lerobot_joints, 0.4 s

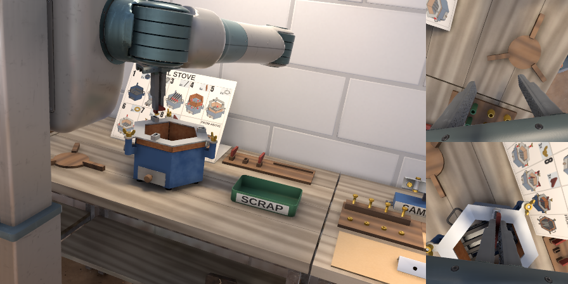R joints 84 20 -87 117 -102 93 37, 513 -10 207, 12 2 -99, 86 -51 10, 7. L joints 105 59 -116 131 -93 75 11, 453 295 187, 0 0 -100, -87 -50 0, 82. Torso joints 752. Base. Camera -647 -620 589, 88 31 -35, 37 -92 11
{"right_j1.pos": 84.3, "right_j2.pos": 19.9, "right_j3.pos": -86.9, "right_j4.pos": 116.7, "right_j5.pos": -101.8, "right_j6.pos": 92.8, "right_j7.pos": 36.7, "right_grip.pos": 5, "left_j1.pos": 104.7, "left_j2.pos": 58.8, "left_j3.pos": -115.9, "left_j4.pos": 131.3, "left_j5.pos": -93.3, "left_j6.pos": 75.0, "left_j7.pos": 10.9, "left_grip.pos": 64, "t1.pos": 752.1, "forward.pos": 0.0, "left.pos": 0.0, "turn_left.pos": 0.0}

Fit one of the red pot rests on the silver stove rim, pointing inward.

{"right_j1.pos": 83.3, "right_j2.pos": 19.9, "right_j3.pos": -88.4, "right_j4.pos": 118.9, "right_j5.pos": -106.3, "right_j6.pos": 92.4, "right_j7.pos": 39.2, "right_grip.pos": 0, "left_j1.pos": 104.7, "left_j2.pos": 58.8, "left_j3.pos": -115.9, "left_j4.pos": 131.3, "left_j5.pos": -93.3, "left_j6.pos": 74.9, "left_j7.pos": 10.9, "left_grip.pos": 64, "t1.pos": 752.2, "forward.pos": 0.1, "left.pos": 0.0, "turn_left.pos": 0.0}
